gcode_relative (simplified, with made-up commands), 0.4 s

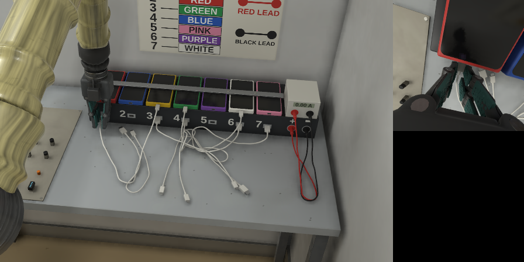R 742 -2 48, -6 -2 -100, 28 -96 0, 15. Base. Camera -232 -666 974, 72 27 -64, 37 -93 3

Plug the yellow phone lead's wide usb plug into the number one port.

G91 G1 X9.5 Y2.9 Z0.3 A0.0 B0.0 C0.0 S0.0
